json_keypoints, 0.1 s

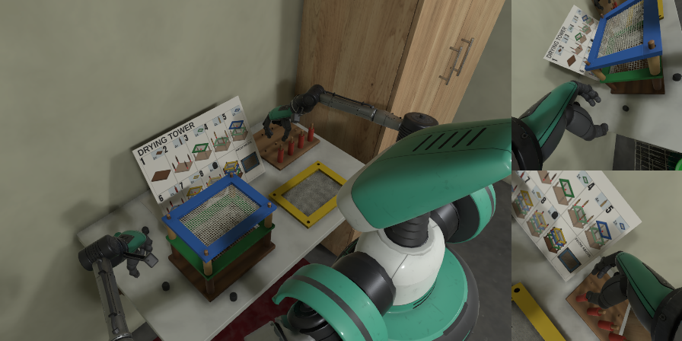R 632 -331 161, 1 1 -100, 94 34 1, 35, tips 15 22 125, 24 72 126, 6 72 126, -10 40 66, -21 39 60. L 507 307 193, 0 0 -100, -58 82 0, 46, tips 15 -16 124, 24 -77 125, 6 -77 125, -10 -40 65, -21 -39 59. Base. Camera -112 528 1139, 49 -50 -71, -70 -71 2
{"right": {"points": [631.4, -332.0, 280.5, 606.4, -340.0, 160.2, 658.3, -321.3, 160.9], "thumb": [15.3, 21.8, 124.8], "index": [23.5, 71.9, 125.8], "middle": [6.5, 72.2, 125.6], "ring": [-9.6, 40.4, 66.4], "little": [-21.5, 39.1, 59.7]}, "left": {"points": [506.8, 306.8, 312.9, 488.2, 334.1, 192.9, 526.4, 280.1, 193.0], "thumb": [15.2, -16.2, 124.2], "index": [23.5, -77.2, 125.2], "middle": [5.9, -77.4, 125.2], "ring": [-9.5, -40.0, 65.5], "little": [-21.5, -38.9, 59.0]}, "base": [0.0, 0.0, 0.000]}

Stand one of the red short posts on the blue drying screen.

{"right": {"points": [636.4, -357.8, 257.4, 611.7, -366.6, 137.1, 663.2, -346.6, 137.8], "thumb": [15.4, 21.5, 124.8], "index": [22.8, 72.5, 125.0], "middle": [6.5, 72.6, 125.8], "ring": [-9.6, 40.4, 66.5], "little": [-20.4, 38.7, 59.7]}, "left": {"points": [506.1, 305.5, 311.9, 487.4, 334.4, 192.2, 525.6, 280.1, 191.6], "thumb": [15.3, -16.0, 124.2], "ring": [-9.6, -40.4, 65.0], "little": [-21.3, -39.0, 58.4]}, "base": [-0.2, 0.1, 0.000]}
